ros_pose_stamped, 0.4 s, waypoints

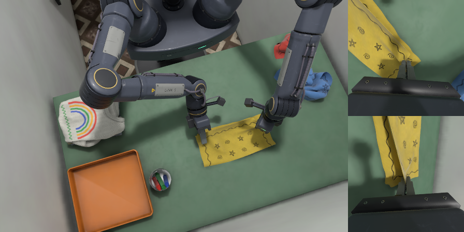R 535 -50 31, 71 1 -71, 71 1 71, 2. L 533 178 35, 0 0 -100, -71 70 1, 2. Base. Camera 653 -196 984, -24 7 -97, 29 96 0
right_pose: {position: {x: 0.5348, y: -0.0498, z: 0.0312}, orientation: {x: 0.650, y: 0.657, z: 0.272, w: 0.268}}
right_gripper: {position: 0.0018}
left_pose: {position: {x: 0.5329, y: 0.1775, z: 0.0351}, orientation: {x: 0.386, y: -0.922, z: -0.002, w: 0.001}}
left_gripper: {position: 0.0020}
base: {forward: 0.0000, left: 0.0000, turn_left: 0.000}

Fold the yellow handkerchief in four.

right_pose: {position: {x: 0.5320, y: -0.0493, z: 0.0269}, orientation: {x: 0.652, y: 0.658, z: 0.268, w: 0.264}}
right_gripper: {position: 0.0029}
left_pose: {position: {x: 0.5304, y: 0.1781, z: 0.0275}, orientation: {x: 0.387, y: -0.922, z: -0.003, w: 0.000}}
left_gripper: {position: 0.0030}
base: {forward: 0.0000, left: -0.0001, turn_left: -0.001}
